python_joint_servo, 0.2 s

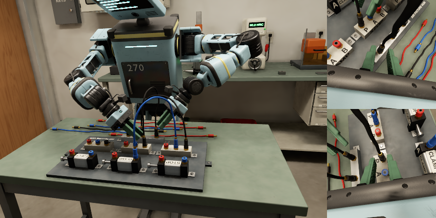R joints 83 7 -70 60 -86 59 -50, 568 100 91, 0 71 -70, 100 0 0, 25. L joints 115 57 -124 118 -102 19 3, 468 164 91, 35 -62 -70, -87 -49 0, 25. Torso joints 476. Base. Camera 1329 388 478, -91 -22 -34, -21 98 -6
right.servo_j([1.455, 0.118, -1.226, 1.053, -1.493, 1.031, -0.865])
right.gripper.move(0.025)
left.servo_j([2.004, 1.000, -2.162, 2.054, -1.779, 0.324, 0.051])
left.gripper.move(0.025)
torso.move(0.476)
base.move(0.000, 0.000, 0.000)

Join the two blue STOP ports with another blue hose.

right.servo_j([1.490, 0.209, -1.245, 1.183, -1.506, 1.087, -0.773])
left.servo_j([2.087, 1.003, -2.158, 2.086, -1.660, 0.434, -0.016])
